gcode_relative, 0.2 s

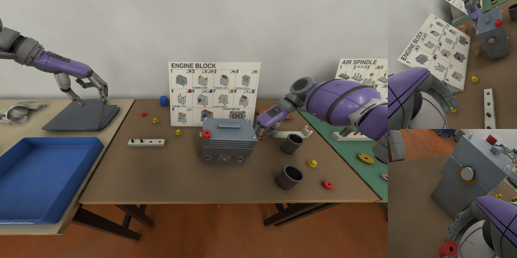R 556 -292 846, 0 0 -100, -26 97 0, 19, tips 16 29 124, 23 62 126, 6 63 125, -10 43 56. L 537 322 1042, -1 0 -100, -50 86 0, 38, tips 15 -21 124, 23 -73 126, 7 -74 125, -10 -40 66. Base. Head 0 45. Camera 183 0 1265, 71 0 -71, 0 -100 0

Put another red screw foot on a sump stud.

T1 G91 G1 X0.0 Y-0.2 Z30.9 A0.0 B0.0 C0.0 S4.2
